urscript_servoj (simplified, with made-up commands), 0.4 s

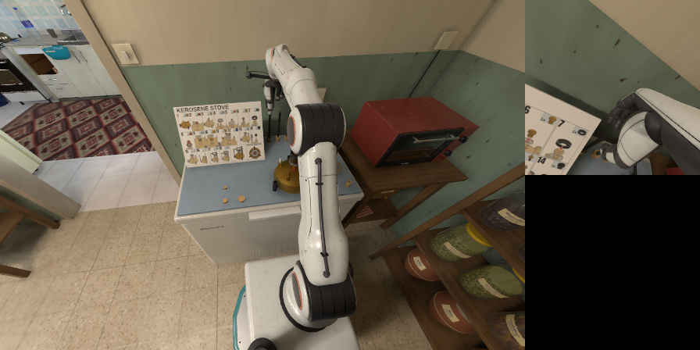R joints 1 37 58 -21 56 -4, 856 -13 234, 0 0 -100, 99 -17 0, 42, tips 21 35 177, 33 98 178, 9 98 178, -14 57 94, -31 55 85. Torso joints 495. Base. Head -8 50. Camera 19 146 708, 64 -9 -77, -14 -99 0
servoj([0.0205, 0.6522, 1.0086, -0.3750, 0.9779, -0.0634])
rq_move(177)
set_thumb([0.021, 0.035, 0.177])
set_index([0.033, 0.098, 0.178])
set_middle([0.009, 0.098, 0.178])
set_ring([-0.014, 0.057, 0.094])
set_little([-0.031, 0.055, 0.085])
set_torso([0.495])
set_base([0.000, 0.000, 0.0000])
set_head([-0.1411, 0.8720])

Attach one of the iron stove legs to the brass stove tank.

servoj([0.0112, 0.6491, 1.0472, -0.3925, 0.9415, -0.0212])
rq_move(195)
set_thumb([0.021, 0.041, 0.177])
set_index([0.033, 0.094, 0.178])
set_middle([0.009, 0.094, 0.178])
set_little([-0.030, 0.056, 0.085])
